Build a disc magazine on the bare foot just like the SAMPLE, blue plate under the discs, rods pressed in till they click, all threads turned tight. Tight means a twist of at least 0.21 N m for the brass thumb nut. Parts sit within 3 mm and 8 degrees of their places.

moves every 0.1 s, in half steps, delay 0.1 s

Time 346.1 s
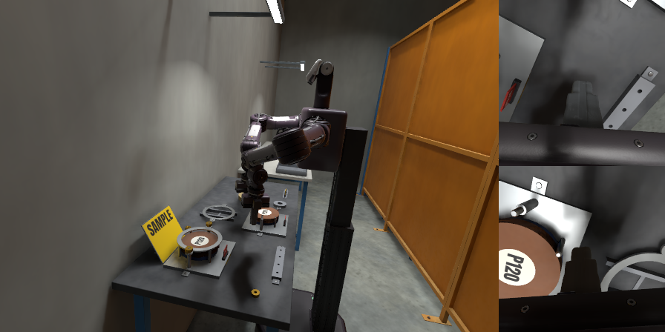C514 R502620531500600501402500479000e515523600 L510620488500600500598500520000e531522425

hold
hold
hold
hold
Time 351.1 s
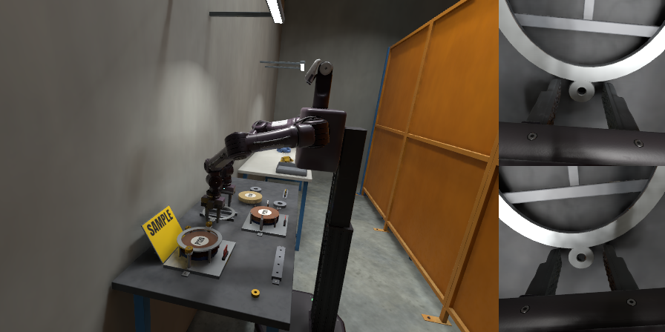C514 R472646586500600500402500521045e520535626 L462645537500600500598500479046e492536481

R504498499500500500462 L502500500500500500460
L502498500500500500471
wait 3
R502498502
hold
hold
R502478502 L504476499
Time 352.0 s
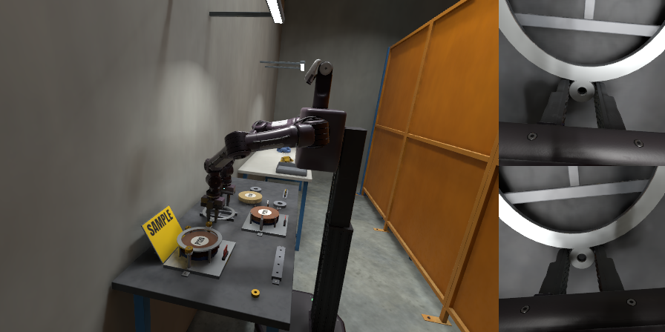C514 R472646586500600500402500521027e520535626 L462646537500600500598500478028e491535482

R502454500e500470508 L504454499
R502438500e498460509 L502440500
R506432499 L504434499500500500500
R510430498 L510430498
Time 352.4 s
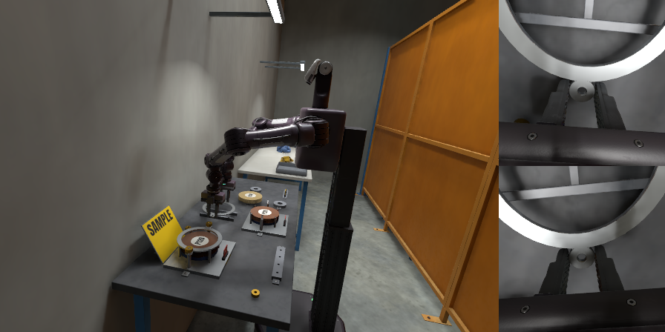C514 R472638586500600500402500521027e520529629 L462637537500600500598500479028e491531479

R518434496 L518432496
R540444493 L540444493
R563458488 L563458488
R582476482 L582478482e507488466
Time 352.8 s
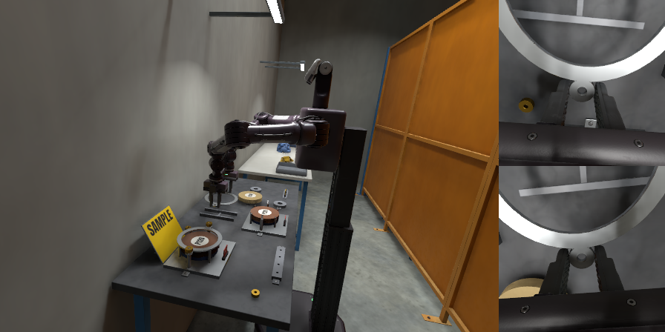C514 R477623586500600500402500521027e522522634 L466623536500600500598500479028e491524473

R592492480e513498524 L592492480
R594498480500498500500e513496520 L594498480
R592500480 L592500480
R594500480 L594500480
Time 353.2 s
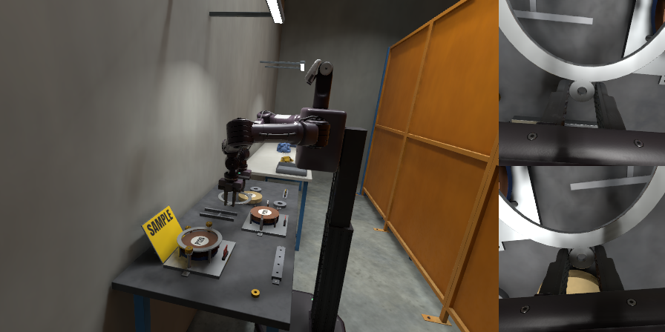C514 R496620581499600500402499522027e526520641 L485620532499600500598501479028e493522465

R594498480 L594498480
R594500480 L594500480
R594500482e500510500 L594500480
R590500482e495506495 L588500483
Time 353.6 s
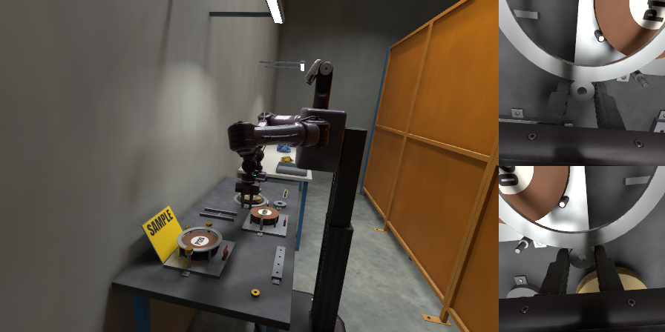C514 R516621577499600500402500521027e528523643 L506621527500600500598500479028e495525460

R580504483 L578502483e496500509
R555514488 L555512488e492490518
R528520496 L527520494e495498515
R510514500 L510516500
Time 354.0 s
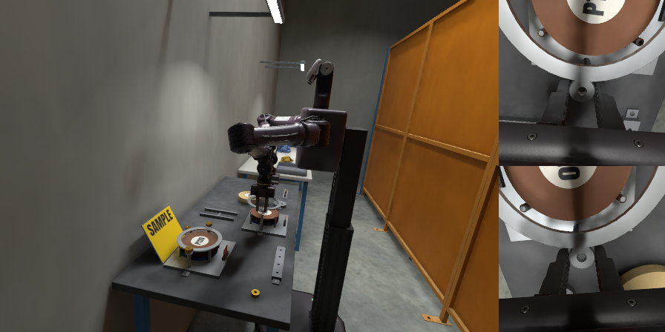C514 R533622573499600500402499521027e526526641 L522622524500600500598500479028e495525462

L504506499
hold
hold
hold
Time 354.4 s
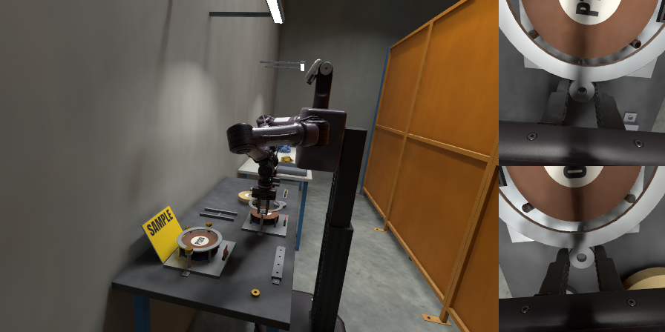C514 R534624573500600500402500521027e526527640 L523624524500600500598500479028e494526463

L502498500
R502504500 L502502500
R500512500 L500510498
R500516500 L500516498
